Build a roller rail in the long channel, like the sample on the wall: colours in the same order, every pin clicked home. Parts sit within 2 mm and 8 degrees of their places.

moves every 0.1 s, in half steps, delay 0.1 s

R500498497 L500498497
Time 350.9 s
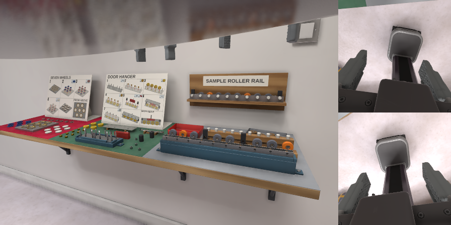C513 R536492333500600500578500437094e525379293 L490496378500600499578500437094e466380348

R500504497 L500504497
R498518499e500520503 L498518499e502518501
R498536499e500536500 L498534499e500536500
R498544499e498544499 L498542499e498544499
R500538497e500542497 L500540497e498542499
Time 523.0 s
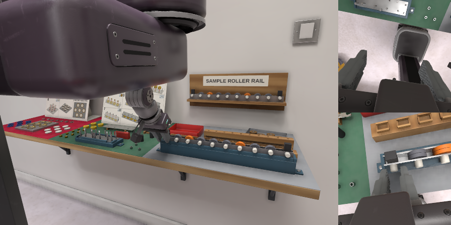C513 R492564415524579556592500460022e481451374 L423506428500600499592499460094e417389392

R487422471
R487418468500500500500e495422459 Le498500499
R489420470
R491428474
R493446481
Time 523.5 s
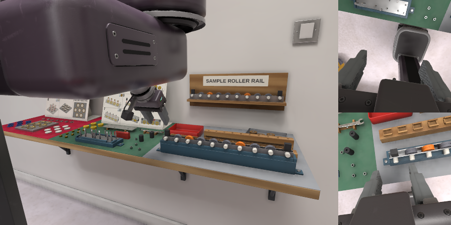C513 R489543407524579557592500460050e480431365 L423506428500600499592499460094e417389392

R496468486
R499484494
hold
hold
hold
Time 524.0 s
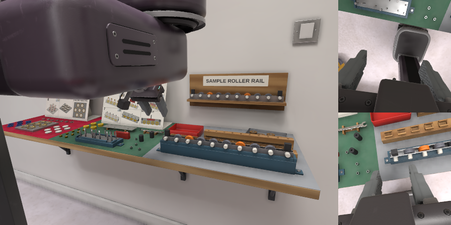C513 R488537405525579556592500460050e479424361 L423506428500600499592500460094e417389392

hold
hold
hold
hold
hold
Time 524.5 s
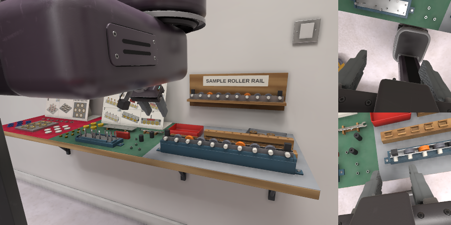C513 R488537405525579556592500460050e479424361 L423506428500600499592500460094e417389392

hold
hold
hold
hold
hold
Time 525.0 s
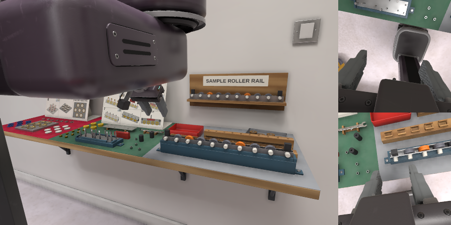C513 R488537405525579556592500460050e479424361 L423506428500600499592500460094e417389392

done
